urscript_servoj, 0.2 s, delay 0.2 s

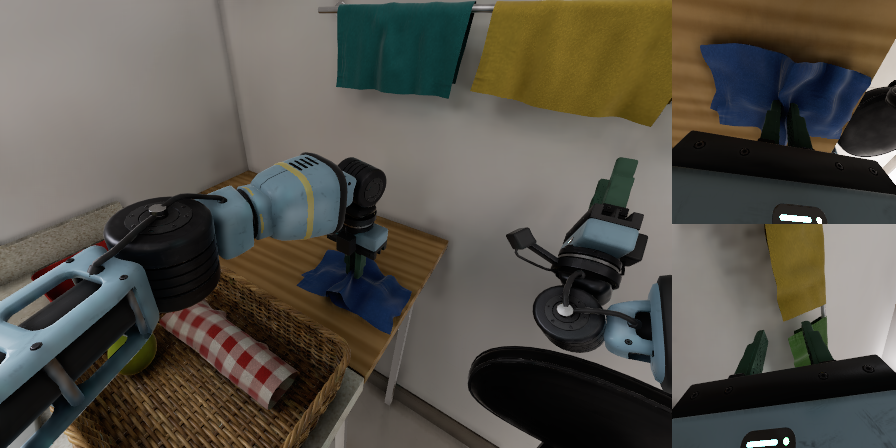R joints 116 45 -118 108 -40 -103 20, 603 -300 1206, 72 -33 61, -55 26 79, 47. L joints 109 2 -96 43 93 -84 13, 632 56 948, 1 0 -100, -46 -89 -1, 11. Torso joints 457. Base. Head 10 35. Camera 169 15 1391, 81 14 -57, 17 -99 0
servoj([2.0246, 0.7816, -2.0634, 1.8879, -0.6916, -1.7938, 0.3548]) # right
rq_move(147) # right
servoj([1.8958, 0.0332, -1.6737, 0.7487, 1.6181, -1.4738, 0.2333]) # left
rq_move(230) # left
set_torso([0.457])
set_base([0.000, 0.000, 0.0000])
set_head([0.1729, 0.6100])

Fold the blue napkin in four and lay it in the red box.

servoj([2.0236, 0.7808, -2.0636, 1.8872, -0.6914, -1.7939, 0.3550]) # right
servoj([1.9541, 0.0589, -1.6432, 0.7960, 1.6218, -1.5422, 0.2649]) # left
rq_move(240) # left
set_head([0.1719, 0.6073])
